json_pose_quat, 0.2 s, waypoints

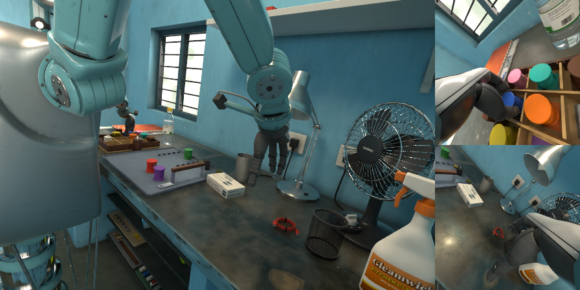R 302 -500 206, 0 0 -100, 100 0 0, 96, tips 15 -12 123, 21 106 124, 4 106 125. L 578 452 54, 1 6 -100, -80 -60 -5, 29, tips 15 -23 124, 21 -67 125, 4 -69 125. Base. Camera -135 -672 376, 79 56 -25, 60 -79 13
{"right": {"position": [0.302, -0.500, 0.206], "rotation": [0.000, -0.707, -0.707, 0.000], "gripper": 0.096, "thumb": [0.015, -0.012, 0.123], "index": [0.021, 0.106, 0.124], "middle": [0.004, 0.106, 0.125]}, "left": {"position": [0.578, 0.452, 0.054], "rotation": [0.030, -0.895, 0.446, 0.008], "gripper": 0.029, "thumb": [0.015, -0.023, 0.124], "index": [0.021, -0.067, 0.125], "middle": [0.004, -0.069, 0.125]}, "base": [0.000, 0.000, 0.000]}

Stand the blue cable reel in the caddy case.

{"right": {"position": [0.302, -0.501, 0.207]}, "left": {"rotation": [0.027, -0.895, 0.446, 0.004], "gripper": 0.041, "thumb": [0.015, -0.017, 0.124], "index": [0.021, -0.074, 0.125], "middle": [0.003, -0.076, 0.126]}}
